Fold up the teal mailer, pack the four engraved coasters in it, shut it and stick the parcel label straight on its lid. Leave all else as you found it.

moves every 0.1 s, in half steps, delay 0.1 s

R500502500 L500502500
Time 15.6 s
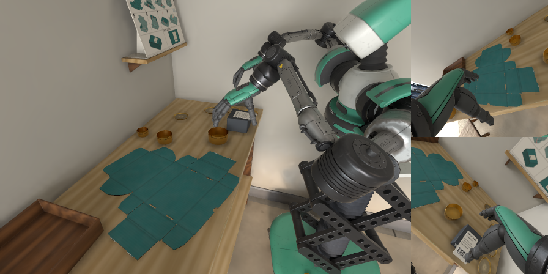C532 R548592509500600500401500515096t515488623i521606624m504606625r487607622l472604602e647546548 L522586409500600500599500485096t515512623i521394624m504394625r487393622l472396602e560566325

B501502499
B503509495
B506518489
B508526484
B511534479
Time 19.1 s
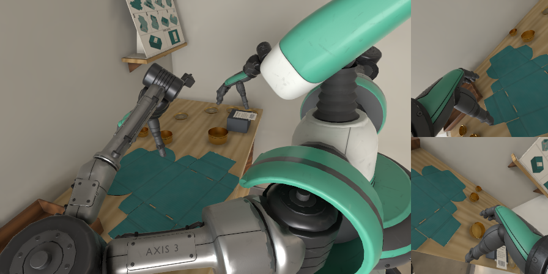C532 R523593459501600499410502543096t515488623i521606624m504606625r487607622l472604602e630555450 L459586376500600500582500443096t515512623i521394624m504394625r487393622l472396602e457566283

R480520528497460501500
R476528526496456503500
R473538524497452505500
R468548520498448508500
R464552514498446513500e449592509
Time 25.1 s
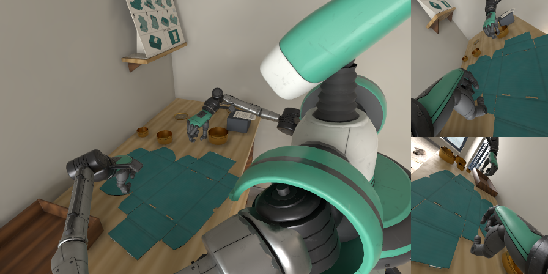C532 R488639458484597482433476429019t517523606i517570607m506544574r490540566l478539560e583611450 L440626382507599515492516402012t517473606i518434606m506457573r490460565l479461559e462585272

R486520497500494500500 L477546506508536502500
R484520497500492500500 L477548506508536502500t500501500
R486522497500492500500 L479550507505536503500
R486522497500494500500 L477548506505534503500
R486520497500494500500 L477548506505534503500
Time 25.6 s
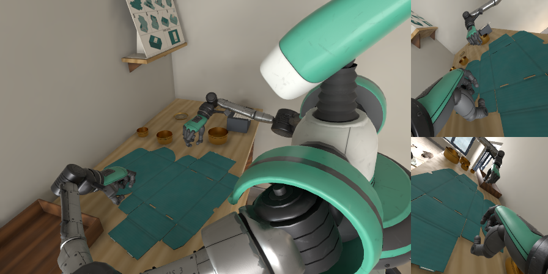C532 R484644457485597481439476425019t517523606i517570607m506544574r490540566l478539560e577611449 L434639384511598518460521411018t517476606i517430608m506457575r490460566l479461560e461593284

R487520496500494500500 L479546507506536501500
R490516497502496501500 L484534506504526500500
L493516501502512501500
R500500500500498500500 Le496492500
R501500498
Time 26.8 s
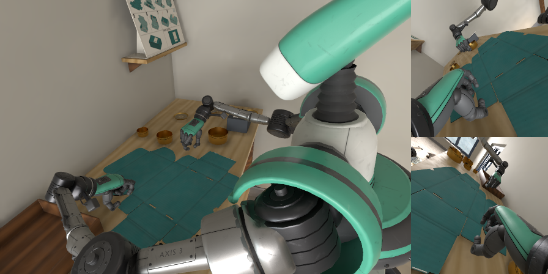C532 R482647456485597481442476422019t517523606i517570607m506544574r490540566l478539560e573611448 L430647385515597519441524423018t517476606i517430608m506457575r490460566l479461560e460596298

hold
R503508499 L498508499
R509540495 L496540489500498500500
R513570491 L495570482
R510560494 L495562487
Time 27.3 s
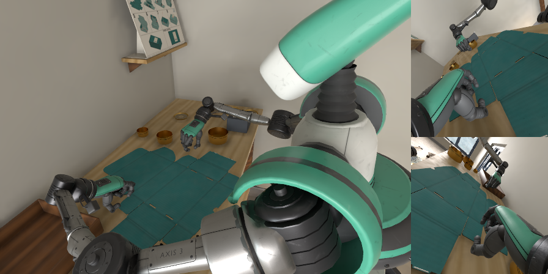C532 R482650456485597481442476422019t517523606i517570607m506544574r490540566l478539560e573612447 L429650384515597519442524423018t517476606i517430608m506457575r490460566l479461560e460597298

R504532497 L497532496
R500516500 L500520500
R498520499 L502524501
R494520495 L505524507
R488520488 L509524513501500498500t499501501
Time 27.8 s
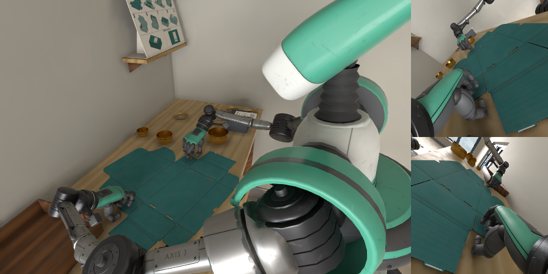C532 R484658454485597481442476422019t517524606i517570607m506544574r490540566l478539560e574614445 L429657382514597519442524422017t517476606i517430608m506457575r490460566l479461560e462600300

R485520481t500501500 L514524518
R486520482496498500500 L514524518
R490520488 L512524512
Rt501501500 L507524508t500500501
Lt500499501
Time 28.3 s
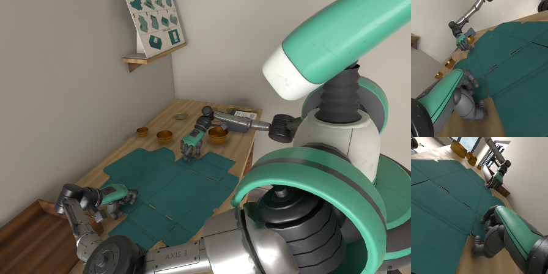C532 R482658452486597482442477422019t516523606i517570607m506544574r490540566l478539560e573615445 L431657385512597519442522422018t516477606i517430608m506457575r490460566l479461560e462600300

Rt501502500
R495518493
R493514492 L509518509
R492508489 L510510512
R492500489t501503500 L510502512t501498501
R492490489 L510494512
R493480488t500505499 L511482510t501496499e496488498
R493470488t500507497 L513472511t500494498
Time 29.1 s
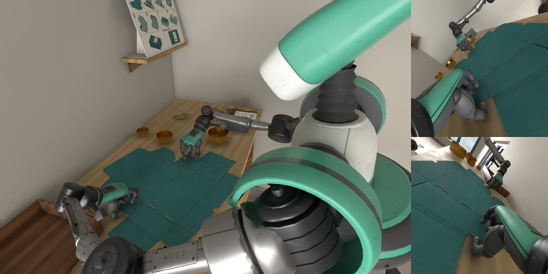C532 R481657451486597481442477422022t518520608i517570607m506544574r490540566l478539560e573615445 L431656386514597519442523422022t517481609i517430608m506457575r490460566l479461560e461599299

R491466482 L514466516t500492497
R486466478t500509496 L519466520
R481468471t500509497 L524468529t500490496
R476474466t500509498 L528472534
R474482463 L532480540t500489497
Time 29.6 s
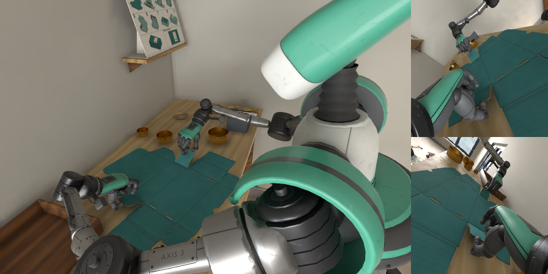C532 R479647448485597481442476422020t517522605i517570607m506544574r490540566l478539560e573613446 L433647388513597519443524422022t517480607i517430608m506457575r490460566l479461560e461596298

R472490462 L532490540
R471498464t502502502 L532500540
R473502464t502499503 L530506539t501499502
R475508465t502497504 L525510535t501503504
R476516468t502494505 L523516531t501506505e500500518
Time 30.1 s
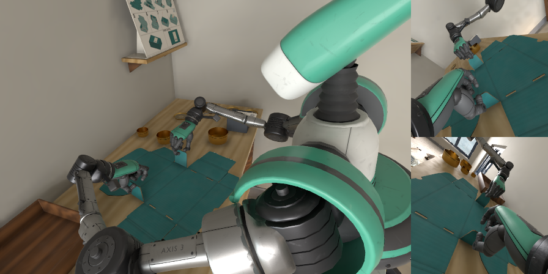C532 R472642439485597481442476422011t516532602i517570607m506544574r490540566l478539560e568613444 L440641398514597520442524422008t516467601i517430608m506457575r490460566l479461560e460596301

R477524469494500504500t501493504e489506490 L523520531504500495500t501506503
R477526469489500508500t500495502 L524526532510500494500t500505503
R479534470488500510500t500496501 L524532529513500491500t500504502
R481538475486500511500 L519538525514500489500t500503501
R483540480486500511500t499499500 L515542519514500489500
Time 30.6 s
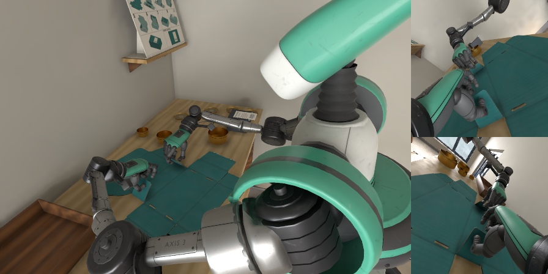C532 R466648431482595475444469424019t518523607i517570607m506544574r490540566l478539560e565616440 L447647406519595525443531424017t517476607i517430608m506457575r490460566l479461560e462600307

R488542488489500508500 L511542514511500492500
R494534490 L507534508506500496500t500501500
R499516497
R512482512504500497500 L492486485496500503500t499500500
R524446532508500493500t500501499 L476450468490500506500
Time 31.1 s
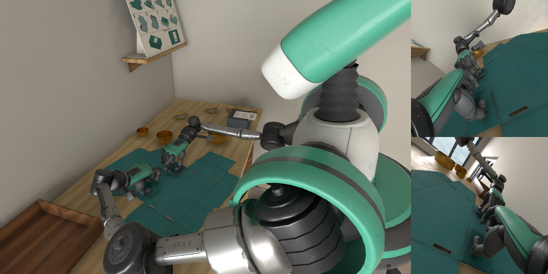C532 R463654427476592468446460426020t517522607i517570607m506544574r490540566l478539560e563619436 L449654409524592532445540427019t517477607i517430608m506457575r490460566l479461560e466605310

R536426549512500493500 L463426453489500508500t500500499
R550432549513500491500 L465432439488500507500t500499499e474452452
R569456531509500491500 L488456423490500506500
R589482510505500494500 L513480413493500505500
R599502488504500495500 L536502408494500504500
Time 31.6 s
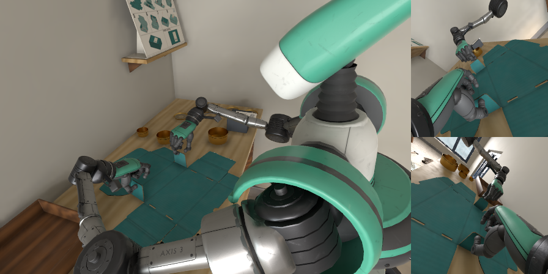C532 R475639438482596477443471423019t517523606i517570607m506544574r490540566l478539560e572614445 L442639395517596524443529423018t517477606i517430608m506457575r490460566l479461560e460596296

R603510477 L549510408
R603514472501498498500e607496503 L555514409
R601518471502498496500 L555516411498502499500
R600522469 L555520411497502501500e530468410
R598528468 L557528414e534462416
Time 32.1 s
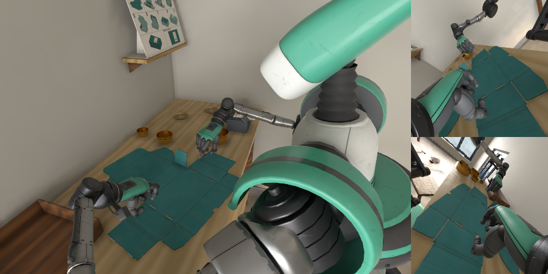C532 R502641433484597481442475422019t517523606i517570607m506544574r490540566l478539560e601615446 L455640371514597521442525422018t517476606i517430608m506457575r490460566l479461560e466593269

R589542463499498497500 L559542424498500499500
R574552463 L555552438
R544538475 L534538463
L511516487
R500506500
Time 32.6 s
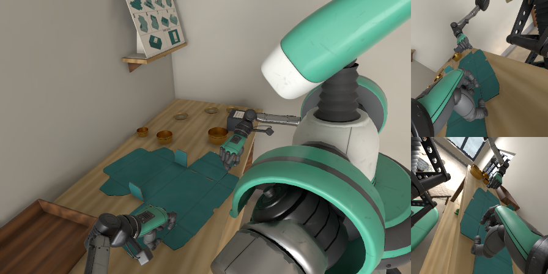C532 R524650425485597481442476422019t517523606i517570607m506544574r490540566l478539560e623609442 L469650352514597520442524422018t517476606i517430608m506457575r490460566l479461560e474586252

hold
R500502500
hold
R497516501 L504516502
R495540502 L505540504
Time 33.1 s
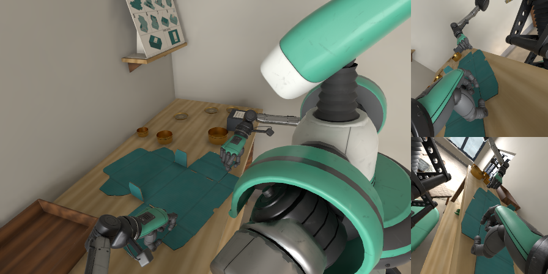C532 R523650425486597481442476422019t517523606i517570607m506544574r490540566l478539560e623609442 L468650352514597519442524422018t517476606i517430608m506457575r490460566l479461560e474586252

R493548501 L504548506
R496536500 L505538504
R495520496 L506520505
R493510488 L511514510
R488510483 L514514518
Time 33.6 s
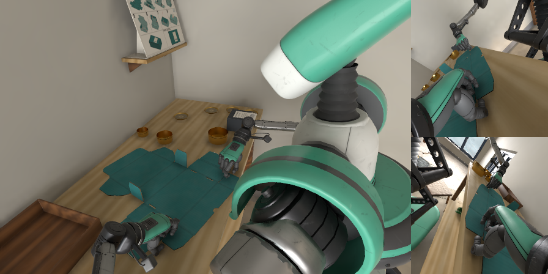C532 R522658425486597481443476422019t517523607i517570607m506544574r490540566l478539560e621612440 L469657354514597519442523422018t517477606i517430608m506457575r490460566l479461560e474589254

R487510485t501501500 L514514518
R491504487 L513508515
R493496488t500503500 L514500513
R493486488 L512490512t500497500
R493478488t500506498 L513480511t500495499
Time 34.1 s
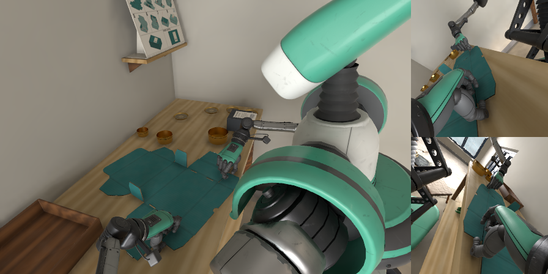C532 R520657423486597482442477422022t517520608i517570607m506544574r490540566l478539560e620613440 L471657356513597518442522422021t517480607i517430608m506457575r490460566l479461560e473590255

R493470483t499508496 L515470514
R490464480t499510495 L518464518t499492497
R485466472t499511495 L524464525t499490496
R480470468t499512495 L527468531t499488495
R476478462t499512496 L533476538t499487495
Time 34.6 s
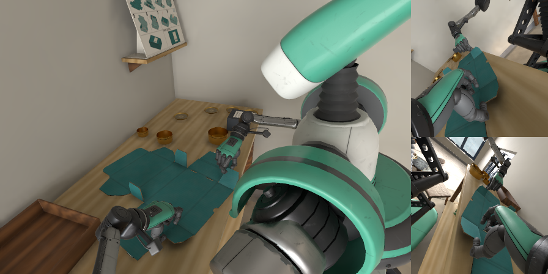C532 R519648420486597482442477422023t517519606i517570607m506544574r490540566l478539560e619612442 L472648358513597519442523422024t517483608i517430608m506457575r490460566l479461560e473588255

R473488460 L534486541t500487497
R472496462t501506499 L534498543t500490498e486512524
R473500464t502501501 L531506542
R476504468t502498503 L529510536t501502503
R477508469t502495505 L526512533t501506505
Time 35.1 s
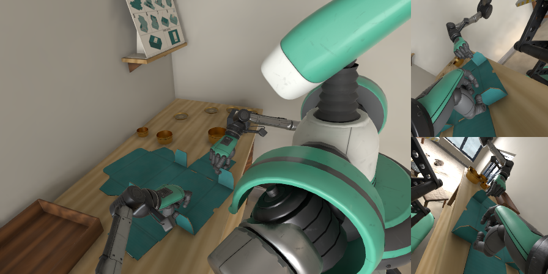C532 R512642411486597481442476422009t516533600i517570607m506544574r490540566l478539560e612615443 L479642367514597519442524422007t516466600i517430608m506457575r490460566l479461560e470590260

R478514467496500503500t501493506 L523512531504500497500t501505503
R478522467492500507500t501494504 L524522529507500495500t500505503
R476530471488502510500t500495503 L524532529511500492500t500505502
R479536474487502509500 L520536528513500491500
R484540479487500509500t500498501 L518538522514500489500t500503501
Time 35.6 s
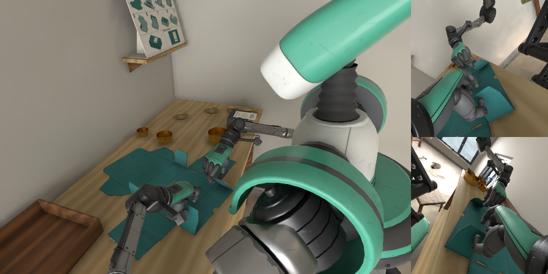C532 R506646402482595476443470423018t518524607i517570607m506544574r490540566l478539560e607621439 L486646376518596523443530423016t517475607i517430608m506457575r490460566l479461560e469596266

R486542484488500512500 L513542515513500491500
R490536488491500509500t500499500 L508538511510500494500
R495528493 L505528507t500501500
R505502504501500498500 L497506496500500500500
R517470520505500494500 L487474480495500502500e491470482
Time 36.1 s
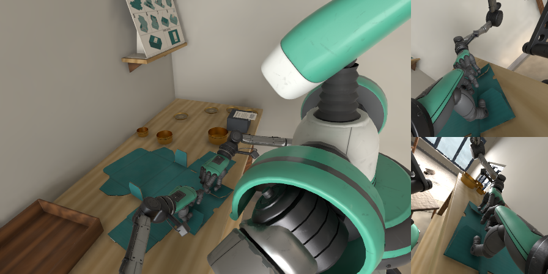C532 R502654398475591468446460426020t517522607i517570607m506544574r490540566l478539560e607625433 L489653380523592532445540426019t517477607i517430608m506457575r490460566l479461560e471602268

R525438536508500493500t500500499 L472442466493500505500
R534426543510500494500t500501499 L466426455492500507500
R540430546510500494500 L465428449490500506500t500499499
R541436549508500493500 L461434448490500506500
R531452542505498494500 L468452460493500505500
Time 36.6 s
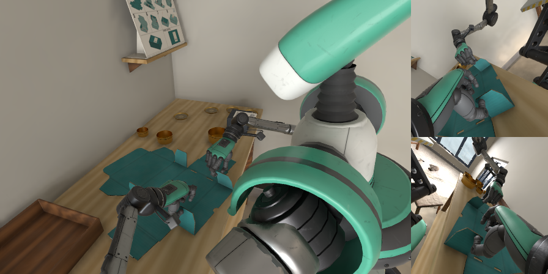C532 R511638409481595476443469424019t517523607i517570607m506544574r490540566l478539560e613614443 L481637369518595525443530424018t517477607i517430608m506457575r490460566l479461560e470588258

R514478522 L485478481
R502498505501500498500
hold
hold
hold
